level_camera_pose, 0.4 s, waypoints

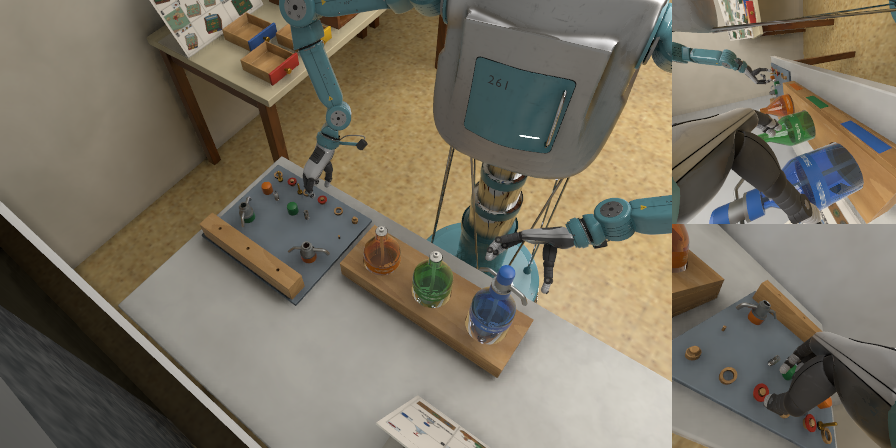R -144 1078 883, -3 100 -2, -72 -4 -69, 24, tips 15 20 125, 15 74 126, 6 43 74. L 310 982 534, -54 57 -61, 75 0 -66, 96, tips 15 20 119, 21 -113 120, 4 -114 121. Base. Camera 1896, -7 82 57, 100 9 0
R464770471497600498428496431024t500500500i500500500m500500500 L578746384446557439575500434096t500500500i500500500m500500500 B500500500

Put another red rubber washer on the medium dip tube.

R464781471
